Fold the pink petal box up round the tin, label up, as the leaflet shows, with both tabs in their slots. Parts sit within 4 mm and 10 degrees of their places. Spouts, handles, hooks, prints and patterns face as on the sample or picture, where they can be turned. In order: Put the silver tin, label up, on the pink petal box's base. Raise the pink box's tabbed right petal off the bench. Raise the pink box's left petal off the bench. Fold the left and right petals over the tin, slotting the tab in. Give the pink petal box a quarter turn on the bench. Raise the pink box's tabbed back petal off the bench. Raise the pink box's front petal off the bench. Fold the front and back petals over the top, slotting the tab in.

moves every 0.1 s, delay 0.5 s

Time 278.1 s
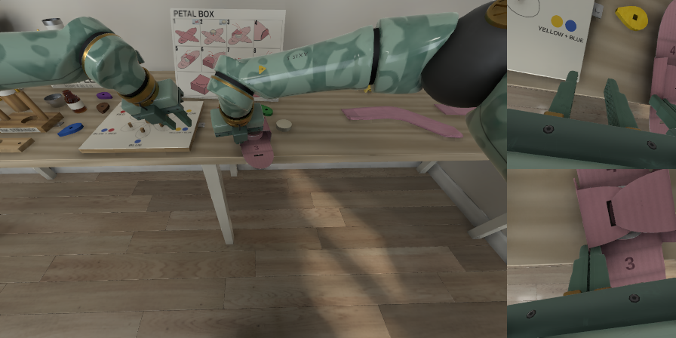C548 R490580355497590544598494519001e556512304 L454569356519588544598479500035e390514283 E499548

R504499498500493500500
R505498498500493500500
R505499497500492500500
R504499497500492500500
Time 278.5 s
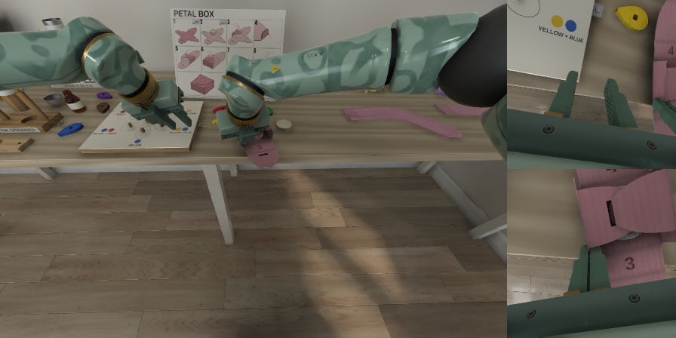C548 R492580354492590543595494531001e561512304 L454569356519588544598479500035e390514283 E499548

R504499498500492500500
R504499498500492500500
R504499498500492501500
R505499498500493500500
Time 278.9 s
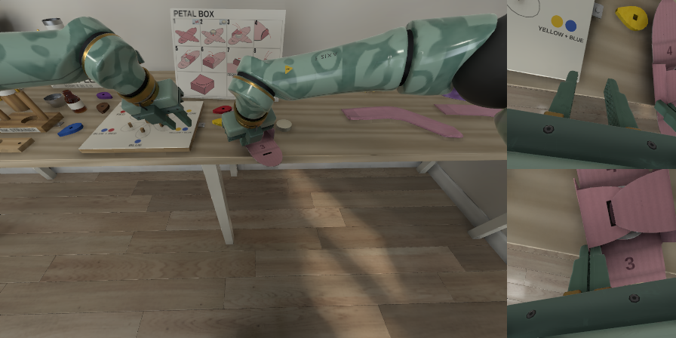C548 R494580353487590542591494541001e566512304 L454569356519588544598479500035e390514283 E499548

R505499499501493500500
R504499499501492500500
R505500498500492500500
R505500498500492500500
